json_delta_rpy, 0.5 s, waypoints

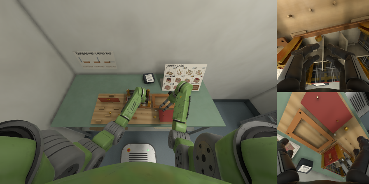R 478 -258 164, 12 12 -98, -70 71 0, 126, tips 19 -93 133, 18 93 134, -18 93 134, -18 -92 134. L 533 -23 82, 25 -5 -97, 24 97 2, 18, tips 19 17 146, 18 -17 147, -18 -17 147, -18 17 146. Base. Head 0 56. Camera 105 -1 879, 56 0 -83, 0 -100 0

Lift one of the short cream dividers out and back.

{"right": {"position": {"x": -0.1, "y": 0.0, "z": 0.0}, "thumb": {"thumb_x": 0.0, "thumb_y": -0.6, "thumb_z": -0.5}, "index": {"index_x": 0.0, "index_y": -0.1, "index_z": 0.1}, "middle": {"middle_x": 0.0, "middle_y": 0.8, "middle_z": -0.9}, "ring": {"ring_x": 0.0, "ring_y": -0.8, "ring_z": -0.6}}, "left": {"position": {"x": 0.0, "y": 0.4, "z": -9.1}, "rotation": {"roll": -0.1, "pitch": -0.2, "yaw": 0.0}, "grip": 0.10, "thumb": {"thumb_x": 0.0, "thumb_y": -4.0, "thumb_z": 1.0}, "index": {"index_x": 0.0, "index_y": 6.0, "index_z": 0.0}, "middle": {"middle_x": 0.0, "middle_y": 6.0, "middle_z": 0.0}, "ring": {"ring_x": 0.0, "ring_y": -4.0, "ring_z": 1.0}}, "base": {"forward": -0.1, "left": 0.0, "turn_left": 0.0}, "head": {"pan": 0.2, "tilt": 0.0}}
